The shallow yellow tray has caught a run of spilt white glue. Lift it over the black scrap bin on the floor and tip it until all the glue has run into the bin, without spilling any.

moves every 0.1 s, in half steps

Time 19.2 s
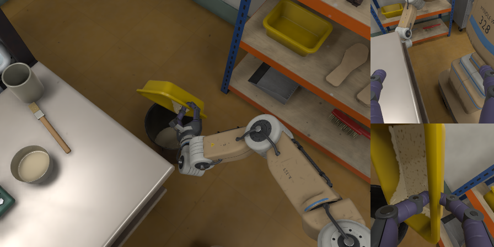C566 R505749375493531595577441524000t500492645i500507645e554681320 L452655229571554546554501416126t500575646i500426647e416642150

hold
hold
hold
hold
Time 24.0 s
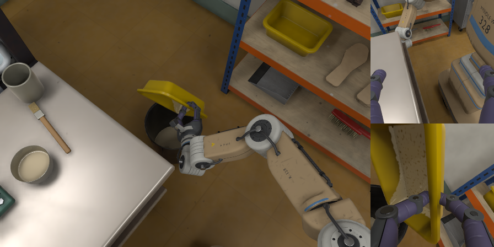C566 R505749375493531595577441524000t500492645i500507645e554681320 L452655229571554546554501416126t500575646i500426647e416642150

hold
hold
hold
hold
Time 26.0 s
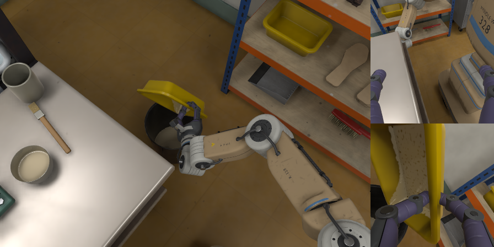C566 R505749375493531595577441524000t500492645i500507645e554681320 L452655229571554546554501416126t500575646i500426647e416642150

hold
hold
hold
hold
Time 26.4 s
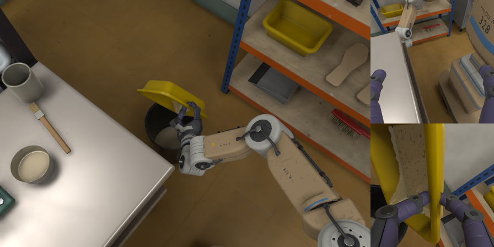C566 R505749375493531595577441524000t500492645i500507645e554681320 L452655229571554546554501416126t500575646i500426647e416642150

hold
hold
hold
hold
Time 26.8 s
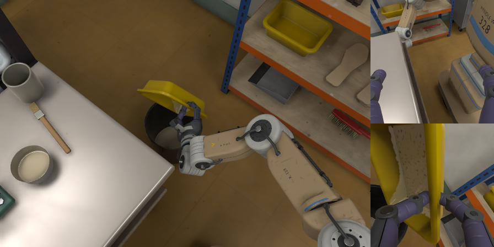C566 R505749375493531595577441524000t500492645i500507645e554681320 L452655229571554546554501416126t500575646i500426647e416642150

hold
hold
hold
hold
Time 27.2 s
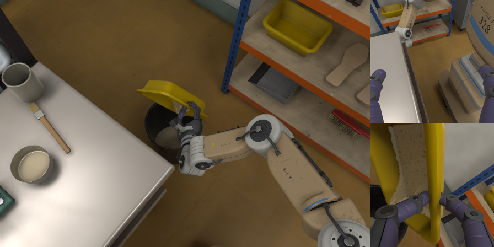C566 R505749375493531595577441524000t500492645i500507645e554681320 L452655229571554546554501416126t500575646i500426647e416642150

hold
hold
hold
hold
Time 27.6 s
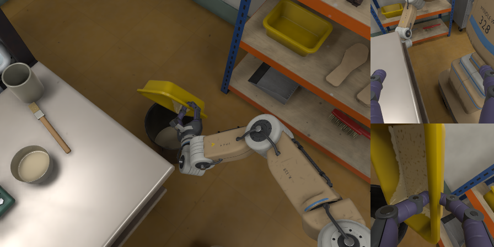C566 R505749375493531595577441524000t500492645i500507645e554681320 L452655229571554546554501416126t500575646i500426647e416642150

hold
hold
hold
hold
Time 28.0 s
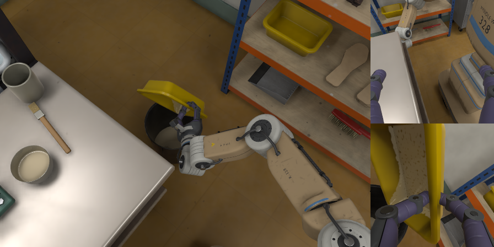C566 R505749375493531595577441524000t500492645i500507645e554681320 L452655229571554546554501416126t500575646i500426647e416642150

hold
hold
hold
R503496503497504503500
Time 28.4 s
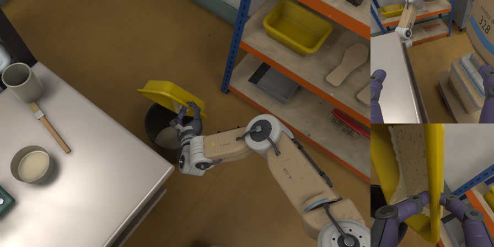C566 R505749375494531595577441524000t500492645i500507645e554681320 L452655229571554546554501416126t500575646i500426647e416642150

R507496510491506505500
R511498517487508509500
R513498523483512514500
R517502528478516518500
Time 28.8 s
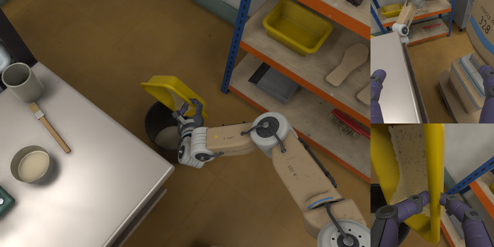C566 R508750379498541591583450524000t500492645i500507645e557681321 L452655229571554546554501416126t500575646i500426647e416642150

R522504529474518519500
R526506528474518522500
R527506526475520523500
R529506525476520525500
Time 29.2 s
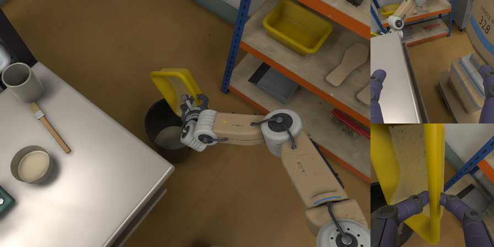C566 R512752384502555584592465520000t500492645i500507645e562681322 L452655229571554546554501416126t500575646i500426647e416642150

R529506519476520525500
R531504515478520523500
R531506512479520525500
R531508510479520525500
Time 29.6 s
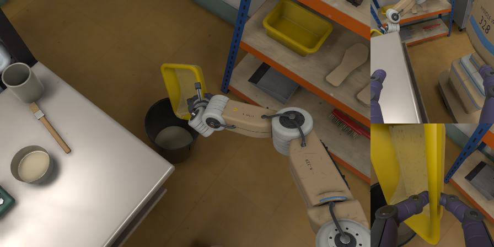C566 R519755388503570572599487509000t500492645i500507645e567680323 L452655229571554546554501416126t500575646i500426647e416642150

R530510505479522525500
R528512501481522526500
R528514498483522526500
R528512495483524526500
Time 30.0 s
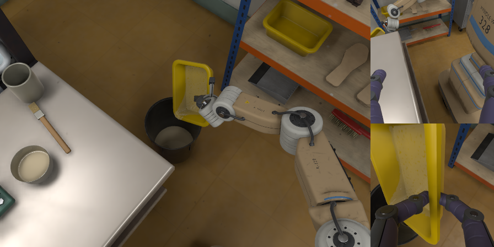C566 R525759388499579561600506493000t500492645i500507645e572680323 L452655229571554546554501416126t500575646i500426647e416642150

R527514491483526526500
R524516488486526526500
R526520484488526525500
R523520481489524526500
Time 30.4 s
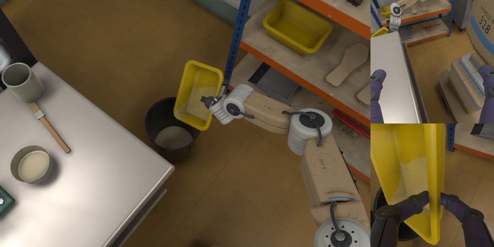C566 R530764386495584553594522474000t500492645i500507645e578681323 L452655229571554546554501416126t500575646i500426647e416642150

R522522477490526528500t500522488i500471484
R519522474492528527500
R518524470492528527500
R514524468493528525500
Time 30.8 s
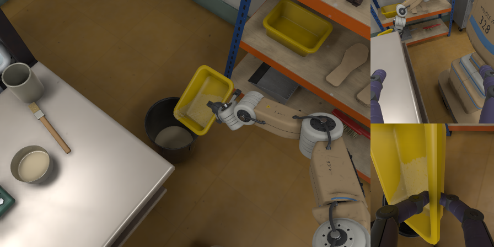C566 R533770381489586550581537454000t500492645i500507646e585683321 L452655229571554546554501416126t500575646i500426647e416642150

R511526465495528527500
R508528462495528527500
R504526461498528527500
R499510460499528525500
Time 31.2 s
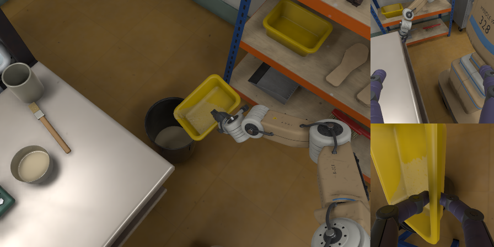C566 R534776373483585550562548438000t500492645i500507646e591686319 L452655229571554546554501416126t500575646i500426647e416642150

R496490457500528527500
R487458460502526528500
R479430462503524530500
R473410468505522528500
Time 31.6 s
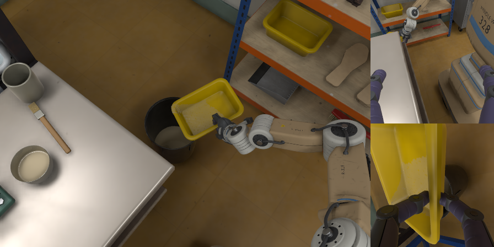C566 R531766365476580555538559429000t500492645i500507646e598684317 L452655229571554546554501416126t500575646i500426647e416642150

R468398472505518526500
R463394477505514523500
R460394480506512521500
R458406484508510520500
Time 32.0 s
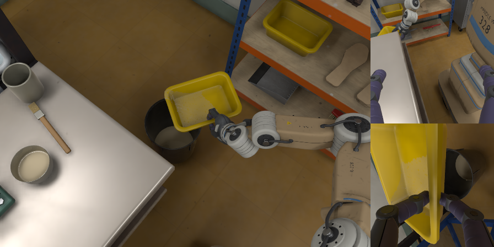C566 R523745361469574560520567428000t500492645i500507646e602678319 L452655229571554546554501416126t500575646i500426647e416642150

R457416489508508520500
R459444494505502517500
R466466502504498513500
R480484502
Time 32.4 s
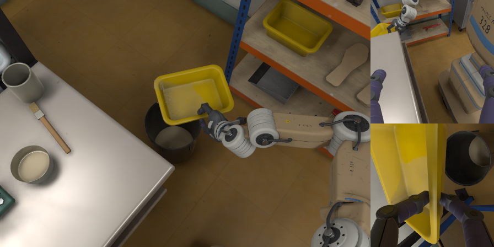C566 R515735360463568563511571430000t500492645i500507646e600677320 L452655229571554546554501416126t500575646i500426647e416642150

hold
R499494499503500500500
hold
hold
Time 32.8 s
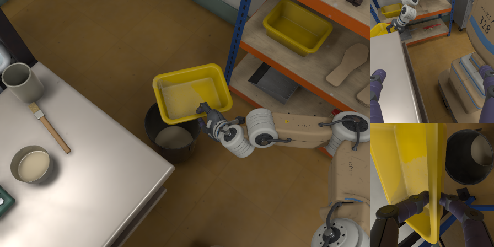C566 R515735361463568564511571431000t500492645i500507646e599678320 L452655229571554546554501416126t500575646i500426647e416642150

hold
R501490499 L503492497
R501482499e499494496 L503484497e503484500
R500470497501500501500e500484494 L503474497e506472500
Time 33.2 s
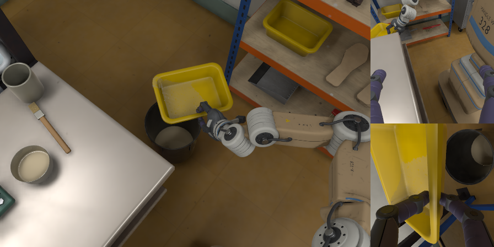C566 R515733361462567564511571431000t500492645i500507646e599677319 L452653229571554546554501416126t500575646i500426647e416641150

R500460497e499474493 L502464496501500501500e506460500
R500456497e497468494 L502458496e507454502
R500448500e496462496 L502448496e510444502
R501440499e496460498 L503442497e510440505
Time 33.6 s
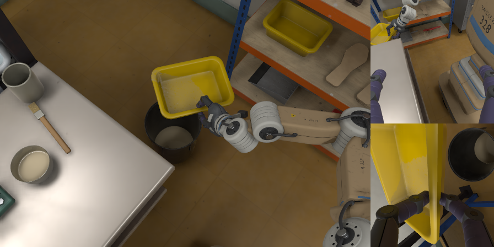C566 R515724361462567564511572431000t500492645i500507646e600670318 L452643229570554546554502416126t500575646i500426647e418631150

R501446499e496464498 L501448499e508446503
R500450497e497466497 L501454499e508450503
R500456497e496466496 L502458496e507454502
R500452497e496462496 L502456496e507450502
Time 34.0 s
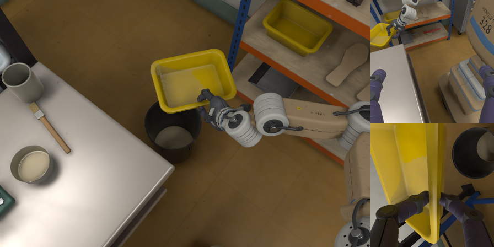C566 R515714361462567564511572431000t500492645i500507646e600662318 L452634229570554546554502416126t500575646i500426647e419621150

R500450497e497460497 L503452497e507448502
R501454499e499462496 L501456499e508452503
R501452499e499460496 L501454499e508450503
R501450499e497460497 L500454497e507448502
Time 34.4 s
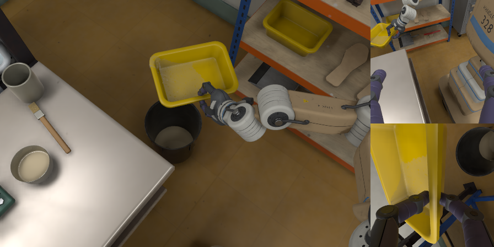C566 R515706361462567564511572431000t500492645i500507646e600653317 L452626229571554546554502416126t500575646i500426647e421610150

R500452497e497462497 L502454496e507450502
R500458497e497464497 L502458496e506454503
R500454497e497462497 L501456499e506452503
R500450497e497460497 L501454499e507450504
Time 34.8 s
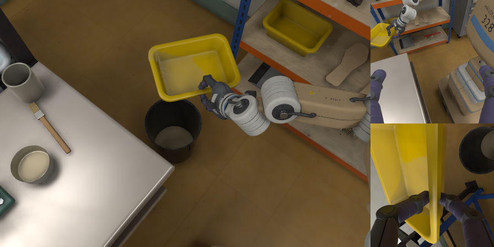C566 R515696361462567564511572431000t500492645i500507646e600645316 L452616230571554546554502416126t500575646i500426647e422600150

R500450497e497458497 L502452496e506450503
R501452499e497458497 L502454496e506450503
R501454499e497460497 L502456496e506452503
R500452497e497460497 L503454497e507450504
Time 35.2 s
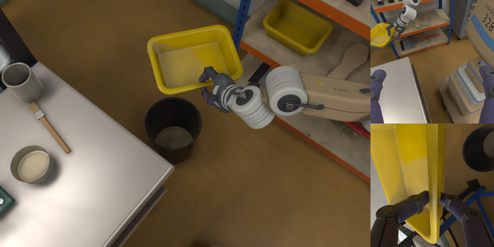C566 R515687361462567564511572431000t500492645i500507646e600636316 L452606229571554546554502416126t500575646i500426647e423590150

R502450496e497458497 L503454497e506448503
R503452497e497458497 L500454497e506450503
R501454499e496460498 L500454497e504452504
R500454497e496462498 L502456496e505454506
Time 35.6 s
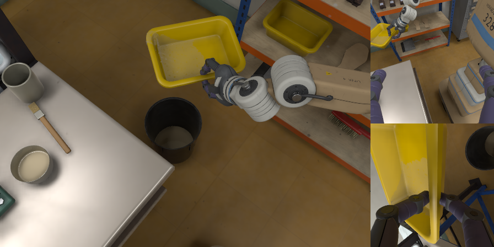C566 R515679361462567564511572431000t500492645i500507646e600626315 L452598229570554546554502416126t500575646i500426647e424580150

R500454497e496462498 L503458497e504454504
R502458496e497464497 L502462496e503456503
R502468496e496468496 L502470496e501464501
R500476497e496478496 L502478496e501474501
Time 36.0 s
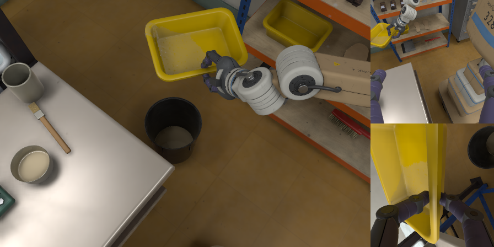C566 R515671361462567564511571431000t500492645i500507646e600619315 L452590229570554546554502416126t500575646i500426647e425572150

Re494490497
hold
hold
hold
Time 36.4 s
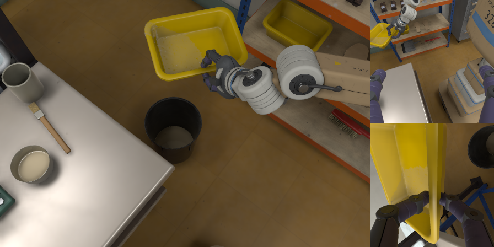C566 R515671361462567564511571431000t500492645i500507646e600617314 L452590229570554546554502416126t500575646i500426647e424570149

L503496497
hold
R495486491500498500500
R485474481500496500500
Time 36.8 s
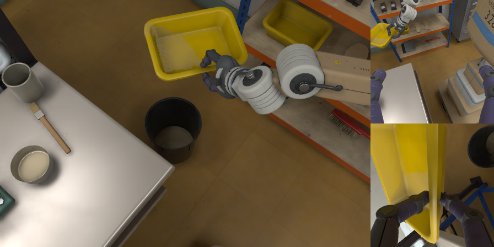C566 R514669360462567563512571431000t500492645i500507646e600617314 L452590230570554546554502416126t500575646i500426647e424570150

R473468462499492499500
R464468446500486497500
R456470429500482497500
R451474418499482499500 L502498496
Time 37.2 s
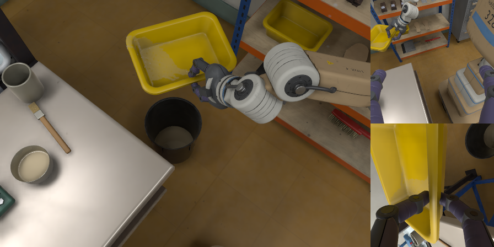C566 R506664348456568559520571432000t500492645i500507646e594619315 L452590230570554546554502416126t500575646i500426647e424570150

R447478413497480497500
R447480413499480496500e420496508
R448484412499480496500e420474514
R448486409497480497500e420460514
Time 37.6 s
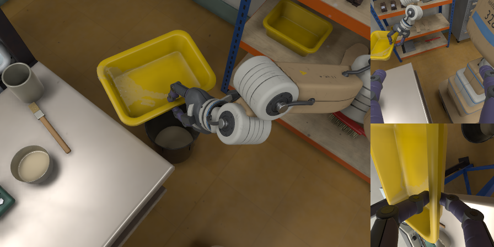C566 R495661330450570551531569435000t500492645i500507646e580618316 L452590230570554546554502416126t500575646i500426647e424570150

R448488406496478496500e416448513
R450490408497478497500e416440507
R451492412499480496500e416448501
R452494411497480497500e417454487
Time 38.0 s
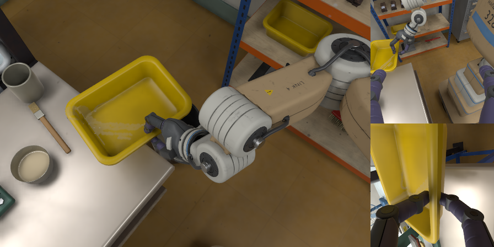C566 R484660311444572542542568439000t500492645i500507646e563608318 L452590229570554546554502416126t500575646i500426647e424570150

R451500409496480496500e420456484
R451506409496480496500e424458480
R455514413497480497500e432464473
R456526415499480499500e439478472
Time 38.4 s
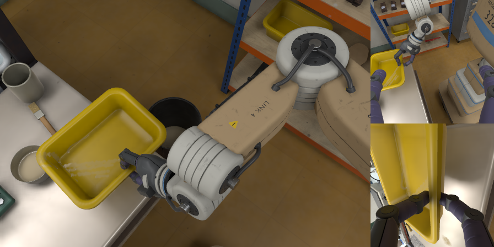C566 R473663293441574532552565445000t500492645i500507646e546599313 L452590229570554546554502416126t500575646i500426647e424570150

R467540432499484499500e460506477
R479550454499488499500
R491550476
R498548489
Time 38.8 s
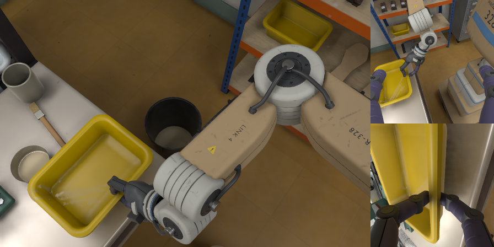C566 R468674284440575528556564448000t500492645i500507646e540603309 L452590229570554546554502416126t500575646i500426647e424570149

R502536496499498501500
R504526499
R506516500
R504510499
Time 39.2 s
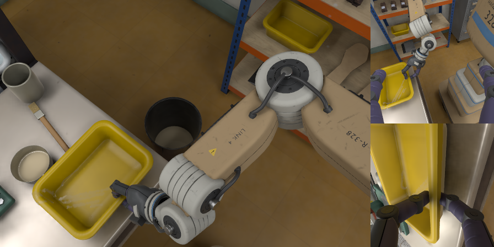C566 R468680284440575527557564448000t500492645i500507646e542607309 L452590229570554546554502416126t500575646i500426647e424570149

R504504499
R501500499
hold
hold
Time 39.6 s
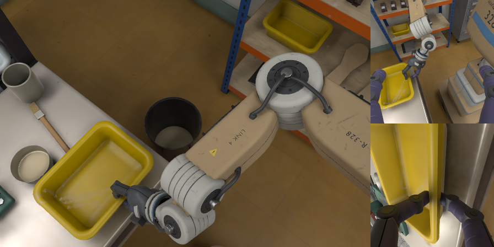C566 R468680284440575527557564448000t500492645i500507646e542608309 L452590229570554546554502416126t500575646i500426647e424570149

Rt500519489i500475486
Rt500508496i500489495
Rt500499500i500501500
Rt500497500i500503500
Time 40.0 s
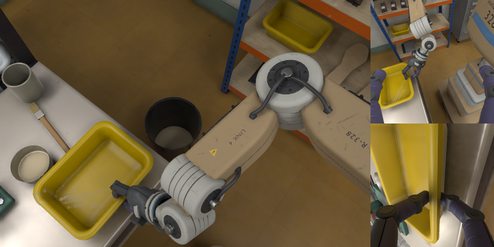C566 R468680284439575527557564448002t500490645i500509646e542608309 L452590229570554546554502416126t500575646i500426647e424570149

Rt500496500i500504500
Rt500485500i500515500
Rt500482501i500523500
Ri500519500
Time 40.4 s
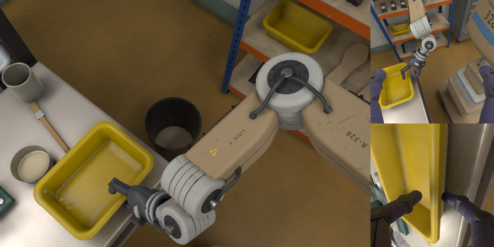C566 R468680284439575527557564448034t500475646i500525646e542608309 L452590229570554546554502416126t500575646i500426647e424570149

Ri500509500
Ri500501500
Rt500495500i500503500
R509488497t500494500i500504500
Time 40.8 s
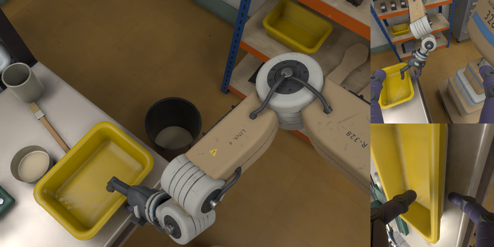C566 R468680284440575527557564448046t500469646i500531646e542608309 L452590229570554546554502416126t500575646i500426647e424570150

R517478492
R534464487501498504500
R549454482504494507500
R559450481507492510500
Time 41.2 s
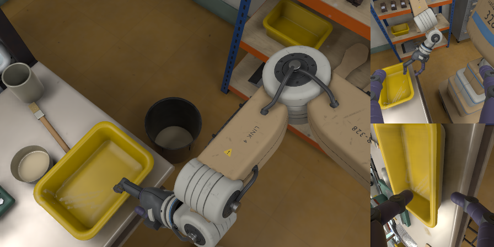C566 R476673281436572526556567451052t500465646i500534646e544606310 L452590229571554546554502416126t500575646i500426647e424570149

R563452480508492512500e483468497
R554462482505494509500e460448483
R540470484504496504500e432424465
R524482494503500500500e443432465
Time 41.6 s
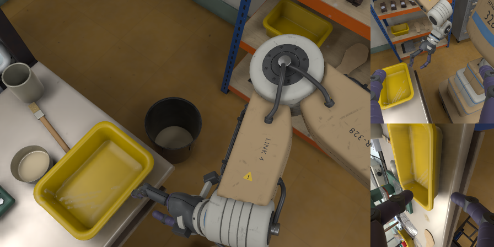C566 R485666278430567525554572456052t500465646i500534646e538596308 L452590229571554546554502416126t500575646i500426647e424570150

hold
hold
R504498499
hold
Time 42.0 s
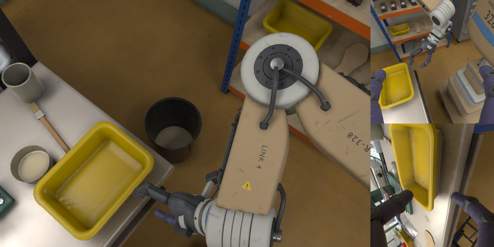C566 R486666278431568526554572455052t500465646i500534646e534592306 L452590229570554546554502416126t500575646i500426647e424570150

hold
hold
hold
hold
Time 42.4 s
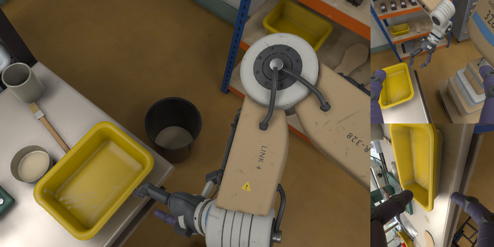C566 R486666278431568526554572455052t500465646i500534646e534592305 L452590229570554546554502416126t500575646i500426647e424570150

hold
hold
hold
hold
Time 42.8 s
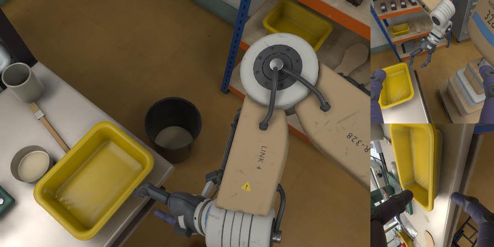C566 R486666278431568526554572455052t500465646i500534646e534592305 L452590229570554546554502416126t500575646i500426647e424570150

hold
hold
hold
hold
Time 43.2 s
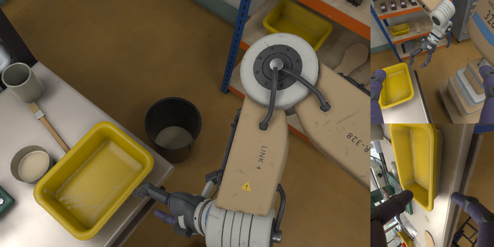C566 R486666278431568526554572455052t500465646i500534646e534592305 L452590229570554546554502416126t500575646i500426647e424570150

hold
hold
hold
hold
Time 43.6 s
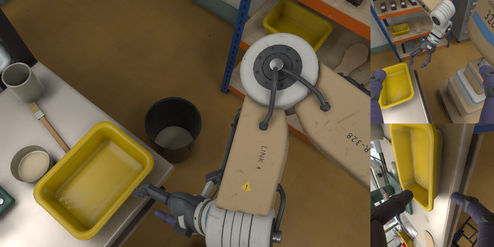C566 R486666278431568526554572455052t500465646i500534646e534592305 L452590229570554546554502416126t500575646i500426647e424570150

done
